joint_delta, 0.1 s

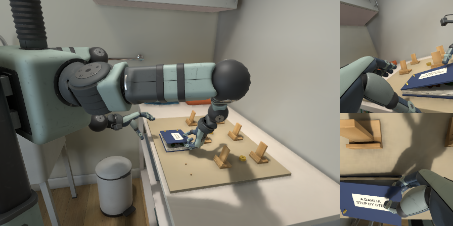R joints 116 67 42 101 46 -31 45, 433 -278 56, 9 92 -37, -11 -36 -92, 13, tips 12 26 105, 20 52 106, 6 52 105, -8 35 52. L joints 96 -12 43 123 -7 101 -18, 374 -126 86, 49 -57 -66, -83 -6 -55, 81, tips 13 10 103, 18 -89 104, 3 -89 105, -11 -90 102. Torso joints 706. Base. Camera -233 -599 472, 79 48 -38, 53 -85 4

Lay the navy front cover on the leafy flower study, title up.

R523457495526545559539501t500500500i500500500m500500500r500500502 Lt500500500 B500500500
